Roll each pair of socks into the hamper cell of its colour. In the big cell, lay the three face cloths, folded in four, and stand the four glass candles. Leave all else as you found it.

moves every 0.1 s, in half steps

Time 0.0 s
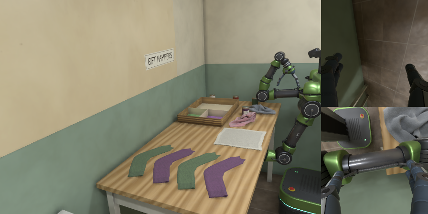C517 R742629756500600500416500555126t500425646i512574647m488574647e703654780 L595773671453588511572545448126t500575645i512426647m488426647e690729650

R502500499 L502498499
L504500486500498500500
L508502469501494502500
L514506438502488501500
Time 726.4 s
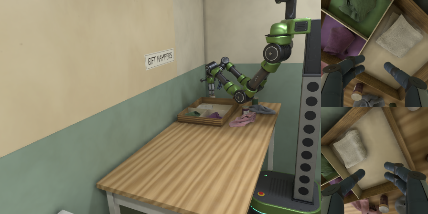C517 R608636800486598490580517557039t500472645i512528647m488528646e682630764 L587636757500600500500500600039t500528645i512472647m488473646e631624679

B480522500
B473528500
B467534499
B463540499
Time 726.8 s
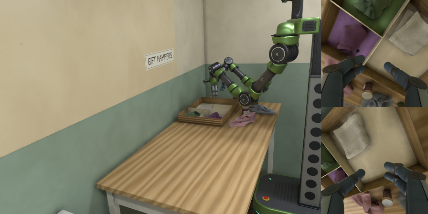C517 R613635783486598490580517557039t500472645i512528647m488528646e687630748 L591636741500600500501500600039t500528645i512472647m488473646e635624663

B459544500
B456546500
B454548500
B454549499
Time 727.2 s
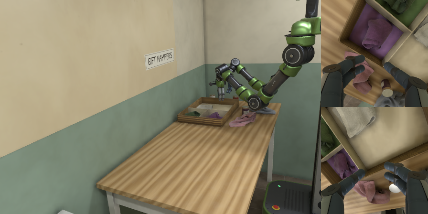C517 R620635757486598490580517557039t500472645i512528647m488528646e694630721 L599636714500600500501500600039t500528645i512472647m488473646e642624636

B454549499
B456547500
B458544500
R500500500 B462541500
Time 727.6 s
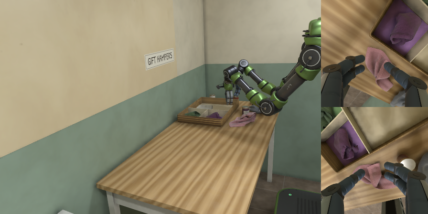C517 R627635729486598490580517557039t500472645i512528647m488528646e701630694 L606636686500600500501500600039t500528645i512472647m488473646e650624609

B466536499
B471530500
B477524500
B484517500
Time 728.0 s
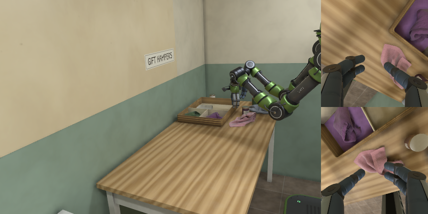C517 R632635711486599490580517557039t500472645i512528647m488528646e706630676 L611635668500600500501500600039t500528645i512472647m488473646e655624591

B491510500
hold
hold
hold
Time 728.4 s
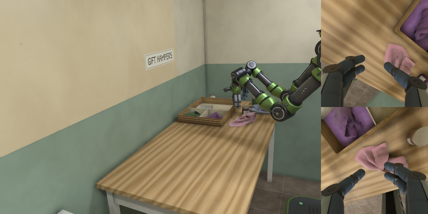C517 R633635708486599490580517557039t500472645i512528647m488528646e707630673 L612636665500600500501500600039t500528645i512472647m488473646e655624588

hold
hold
hold
hold
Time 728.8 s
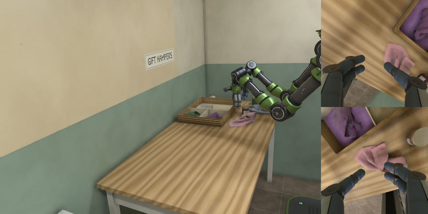C517 R633635708486598490580517557039t500472645i512528647m488528646e707630673 L612635665500600500501500600039t500528645i512472647m488473646e656624588

hold
hold
hold
hold
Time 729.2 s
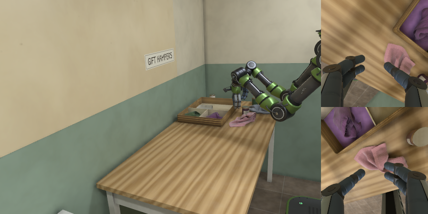C517 R633635708486598490580517557039t500472645i512528647m488528646e707630673 L612636665500600500501500600039t500528645i512472647m488473646e656624588

R504498501500502500500 L501508504500502500500t500499500i500502500m500501500
R509498504500506500500 L501522512500504500500t500497499i500503499m500502499
R515498510502512499500 L502540522502506499500t500499500i500501500m500499500
R521498515501514498500 L502554531502508499500t500497500i500502500m500502500
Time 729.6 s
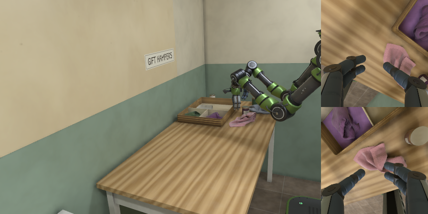C517 R635635709486599491582517554039t500472645i512528647m488528646e708630672 L612640668500600500503500600036t500527645i512474646m488473646e656624588

R523498516501516498500 L502562537502510501500t500501500i500499500m500499500
R526498518501518498500 L503566541502512501500t500501500i500500501m500501500
R526498518501518498500 L503566541502512501500i500499500
R526498518501518498500 L503568541502512499500i500501500
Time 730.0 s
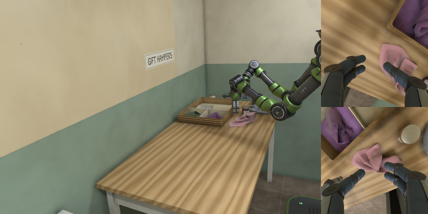C517 R639635713486599493587516546039t500472645i512528647m488528646e710631672 L612650675500600501509499600036t500527645i512474647m488474646e657624589

R524500518501518498500 L503568539502510499500i500501500
R524500518502520499500 L502570537502510501500
R524498518502518499500 L503572532504508501500
R526498518501518498500 L504570528504508501500
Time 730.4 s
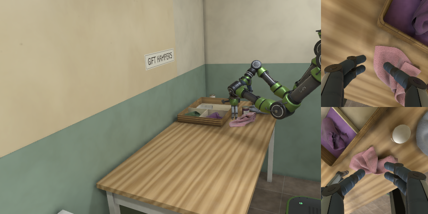C517 R642635716486599495592515537039t500472645i512528647m488528646e712632672 L613662681500600502514498599036t500527645i512474647m488474646e657622591

R523498516501516498500 L502562522
R518498512499512498500 L502548516
R510498506500508500500 L503530510502502499500
hold
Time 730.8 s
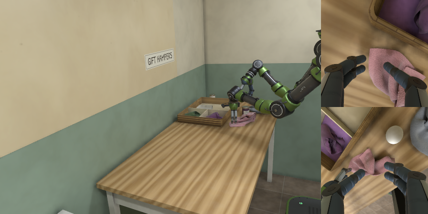C517 R645635718487599495594514531039t500472645i512528647m488528646e714633672 L613669684501600503516497599036t500527645i512474647m488474646e657621592

R504498499
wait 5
L501498496
R501498496
hold
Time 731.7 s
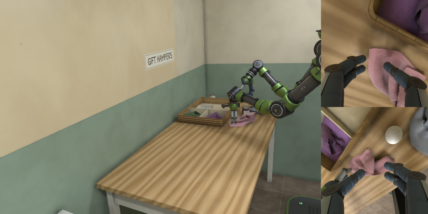C517 R645635718487599496594514530039t500472645i512528647m488528646e714633672 L613670684501600503517497599036t500527645i512474647m488474646e657622592

hold
hold
L501504496
L501508498
L501516498
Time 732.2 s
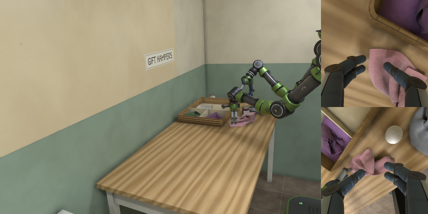C517 R645635718487599496594514530039t500472645i512528647m488528646e714633672 L613671684501600503517497599036t500527645i512474647m488474646e657622592

L499522498
L501528498
L501528496
L501524498
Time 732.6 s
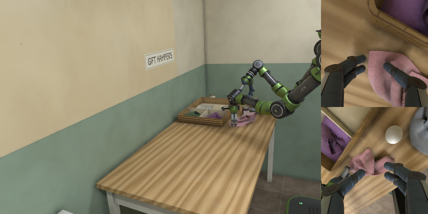C517 R645635718487599496594514530039t500472645i512528647m488528646e714633672 L613675684501600503517497599036t500527645i512474647m488474646e657622592

L501520498
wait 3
Lt500500501
hold
Li500499500
Lt500496500i500505499m500503500
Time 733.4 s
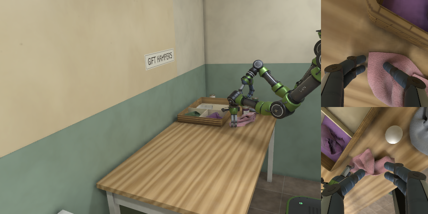C517 R645635718487599496594514530039t500472645i512528647m488528646e714633672 L613677684501600503517497599035t500527646i512474647m488474646e657622592

L500502500t500495500i500506500m500504501
L501502502t500495500
L501502504t500495500i500505500m500504500
L503502503t500495500i500505500m500506500
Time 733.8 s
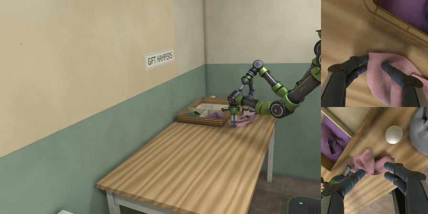C517 R645635718487599496594514530039t500472645i512528647m488528646e714633672 L613677685501600503517497599026t500522645i512480647m488478647e656621592

L503502503500500500500t500495500i500505500m500506500
L503502503t500495500i500505500m500505500
L503502503t500495500i500505500m500506500
L503502503t500495500i500505500m500506500
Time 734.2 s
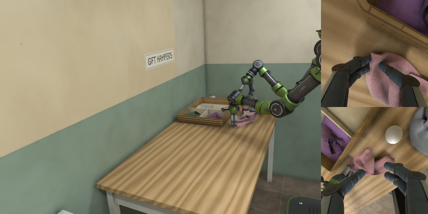C517 R645635718487599496594514530039t500472645i512528647m488528646e714633672 L613677686501600504517496599014t500516645i512486647m488484647e656621593

L504502505502500499500t500495500i500505500m500506500
L504502505t500495500i500506500m500506500
L502502506t500495500i500506500m500506500
L503502503t500495500i500507499m500506499
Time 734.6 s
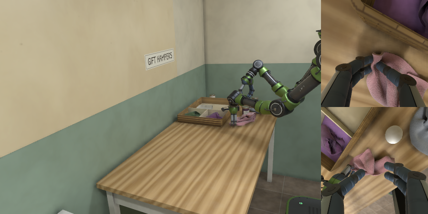C517 R645635718487599496594514530039t500472645i512528647m488528646e714633672 L613677687501600505517495599005t500512646i512489648m488490647e656620594

L503502503t500497500i500503499m500507499
R499500498 Lt500500499m500507499
Lt500500499m500507499
Lt500497499i500504498m500503498
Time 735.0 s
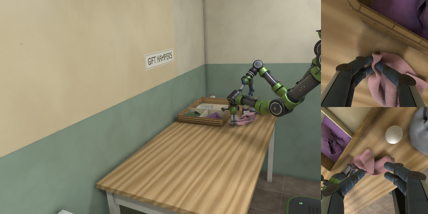C517 R645635718487599496594514530039t500472645i512528647m488528646e714633672 L614677688501600505517495599004t500512646i512490648m488494648e656620594

L501502498t500491497i500508497m500507497
Lt500485494i500513495m500511494
Lt500482492i500514494m500514493
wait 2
L501490496
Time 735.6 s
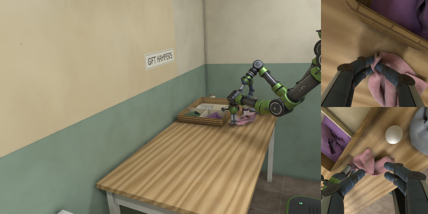C517 R645636718487599496594514530039t500472645i512528647m488528646e714633672 L614677688501600505517495598000t500509645i512493646m488494647e656620594

L500476494
L500456492
L499438490
L498430486502498499500
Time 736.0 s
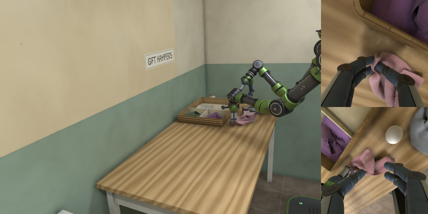C517 R645636718487599496594514530039t500472645i512528647m488528646e714633672 L613672687501600504517495598000t500509645i512493646m488494647e656620594

L497426482502496499500
L498426478
L497424476500494500500
L497426476
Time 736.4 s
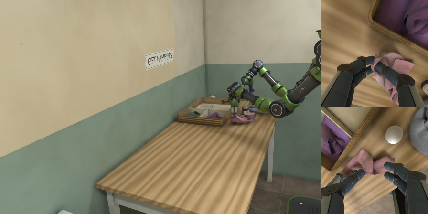C517 R645636718487599496594514530039t500472645i512528647m488528646e714633672 L613660684501600505515494599000t500509645i512493646m488494647e656621592

L497426474500494500500
L496426472
L496428470500496500500
L497430466500494500500
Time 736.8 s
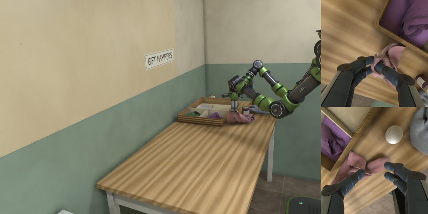C517 R645636718487599496594514530039t500472645i512528647m488528646e714633672 L612649681501600506512494599000t500509645i512493646m488494647e656621592

L495434460500494500500
L493438454500494500500
L492440450502494499500
L492440448502494499500
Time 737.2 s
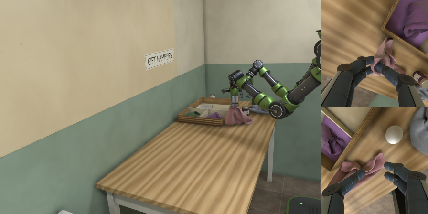C517 R645636718487599496594514530039t500472645i512528647m488528646e714633672 L611639674500600506509494599000t500509645i512493646m488494647e655622590

L493442446502494499500
L493442446502494499500
L493444446502494499500
L493444446502494499500
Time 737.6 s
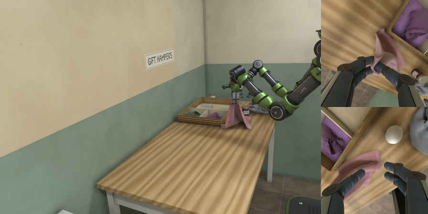C517 R645636718487599496594514530039t500472645i512528647m488528646e714633672 L610630666500600508505492600000t500509645i512493646m488494647e653623588

L493446444502494499500
L493446444500494500500
L493446446500494500500
L493452452
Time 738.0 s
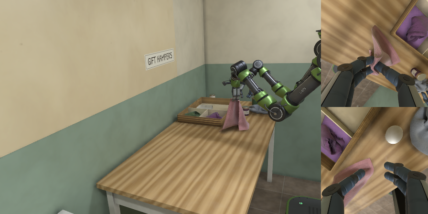C517 R645636718487599496594514530039t500472645i512528647m488528646e714633672 L608621658500600508502492600000t500509645i512493646m488494647e651623586

L494462462502496499500
L497476474
hold
hold
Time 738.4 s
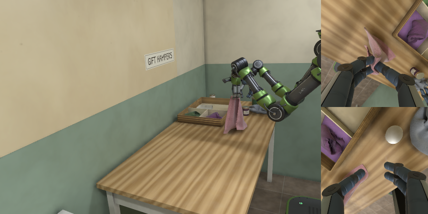C517 R645636718487599496594514530039t500472645i512528647m488528646e714633672 L607617653500600509500491600000t500509645i512493646m488494647e649623585

hold
hold
hold
hold
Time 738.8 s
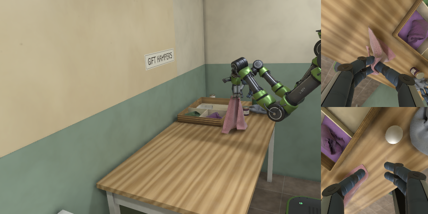C517 R645636718487599496594514530039t500472645i512528647m488528646e714633672 L607616653500600509500491600000t500509645i512493646m488494647e649623585

hold
hold
hold
hold
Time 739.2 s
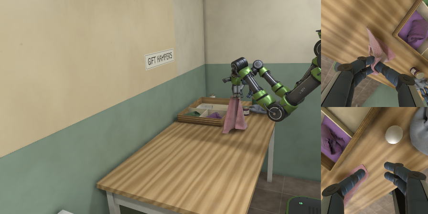C517 R645636718487599496594514530039t500472645i512528647m488528646e714633672 L607616653500600509500491600000t500509645i512493646m488494647e649623585

hold
hold
hold
hold
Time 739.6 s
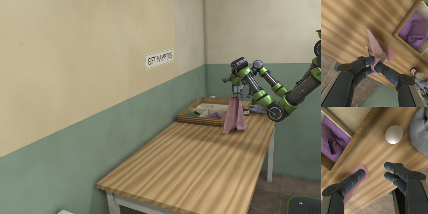C517 R645636718487599496594514530039t500472645i512528647m488528646e714633672 L607616653500600509500491600000t500509645i512493646m488494647e649623585

hold
hold
hold
hold
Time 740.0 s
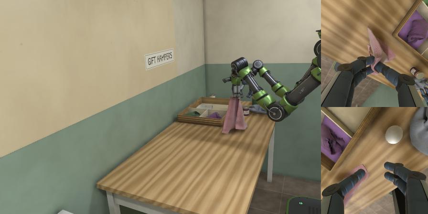C517 R645636718487599496594514530039t500472645i512528647m488528646e714633672 L607616653500600509500491600000t500509645i512493646m488494647e649623585

hold
hold
hold
hold
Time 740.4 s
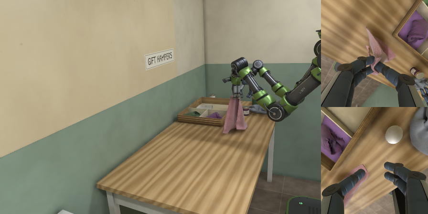C517 R645636718487599496594514530039t500472645i512528647m488528646e714633672 L607616653500600509500491600000t500509645i512493646m488494647e649623585

hold
hold
hold
hold
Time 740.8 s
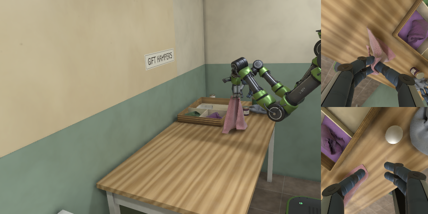C517 R645636718487599496594514530039t500472645i512528647m488528646e714633672 L607616653500600509500491600000t500509645i512493646m488494647e649623585

hold
hold
hold
hold
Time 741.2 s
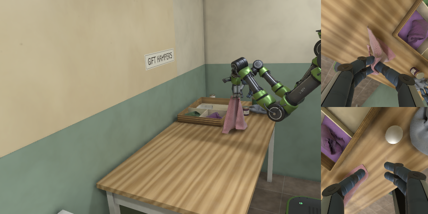C517 R645636718487599496594514530039t500472645i512528647m488528646e714633672 L607616653500600509500491600000t500509645i512493646m488494647e649623585

hold
hold
R497498490500502500500i500499500 L500500492502504499500
R493498483t500504499i500496499m500498500 L498502484504510499500
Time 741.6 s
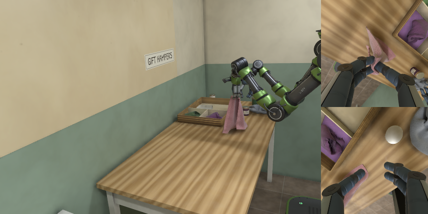C517 R645636718487599496594514530039t500472645i512528647m488528646e714633672 L607616653500600509501491600000t500509645i512493646m488494647e649623585

R486498471501506498500t500501500i500498500 L494506472506516500500
R479496462501508498500t500503499i500497499 L492508463508522500500
R475496457501510498500t500499500i500501500 L490510457508526500500
R475496455501510498500i500501500 L489510453510528497500
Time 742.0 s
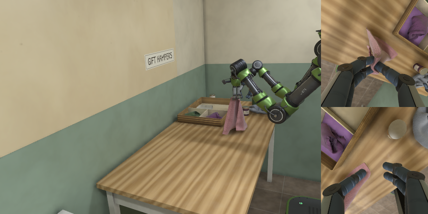C517 R642635713488599496596513527034t500474645i512525646m488526646e713634669 L606618648501599513511487599000t500509645i512493646m488494647e648624581

R475498457501510498500t500499501i500501500 L489514453510528497500
R475498455501510498500 L487516452510528497500
R475500455499508498500 L487520452508524498500
R475500455499508498500 L486524450508520498500
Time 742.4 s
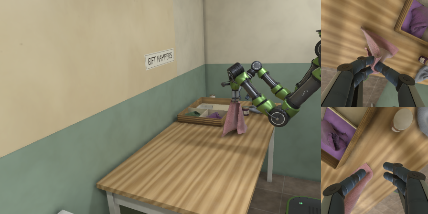C517 R638635707489599498597511521036t500473646i512526646m488526646e712634666 L604620641505598517526482595000t500509645i512493646m488494647e647626575

R473502456500508500500 L488530451508516498500
R474502458502508499500 L488532451506512498500
R472504458502508499500 L488534451506510498500
R472504458501508498500 L488534451504508499500
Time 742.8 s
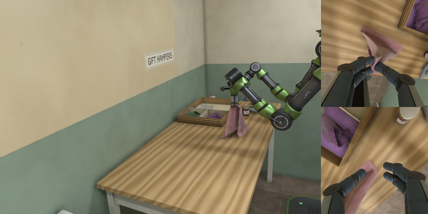C517 R633636700490599498598510517036t500473646i512526646m488526646e711635662 L602625634507598521533478592000t500509645i512493646m488494647e648629569

R472506458499508498500 L487536452504508499500
R472506460499508498500 L487536454504508499500
R472506460499508498500 L487536454504508499500
R472506460500508500500 L489534453504508499500
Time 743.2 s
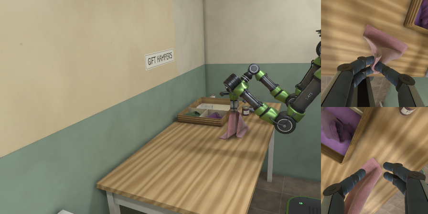C517 R628637694491600499599509513036t500473646i512526646m488526646e709635659 L599631627509597522537476590000t500509645i512493646m488494647e649632564

R472508460500508500500 L488534451503506497500
R472508460499506498500 L487534452
R472508460499506498500 L487534452502500499500
R472508460501506498500 L487534454
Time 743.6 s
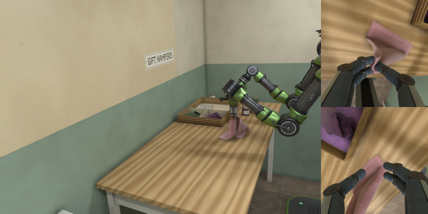C517 R624639688492600499599508509036t500473646i512526646m488526646e707635657 L597637619511597524538474589000t500509645i512493646m488494647e651633559

R472508460502508499500 L487534454500496500500
R470506461502508499500 L487534454500496500500
R470506461500508500500 L487534452500496500500
R470506461499506498500 L487532452502496499500
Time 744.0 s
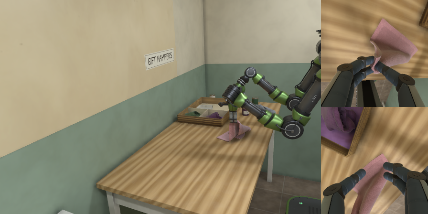C517 R619640681493600500600507505036t500473646i512526646m488526646e706635654 L594643612510596524537474589000t500509645i512493646m488494647e653635555

R472508460499506498500 L487532452502496499500
R472508460499506498500 L487534454500496500500
R472508460500506500500 L487532454500496500500
R473508462500506500500 L487532454500496500500
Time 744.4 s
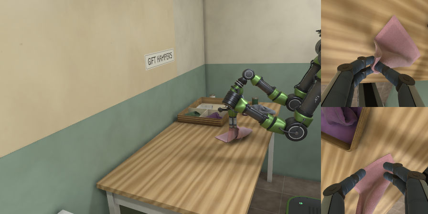C517 R614641675494600500600506501036t500473646i512526646m488526646e703634652 L592648605510596525534473590000t500509645i512493646m488494647e655636552

R473508462500508500500 L487534454500496500500
R473508462 L487532454500496500500
R476506467499506498500 L489528461501496502500
R480504474 L491522469
